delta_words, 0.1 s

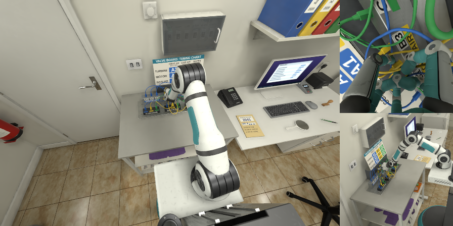R 8 782 800, -1 60 80, -98 16 -14, 27, tips 0 -17 146, 26 -8 108, 16 21 108, -12 17 147, 20 7 93. Base. Camera 1732, 0 81 59, 100 0 0

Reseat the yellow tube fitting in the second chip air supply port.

R up 3 near 3 open 1t500500500i500500500m500500500r500500500l499500501 B500500500
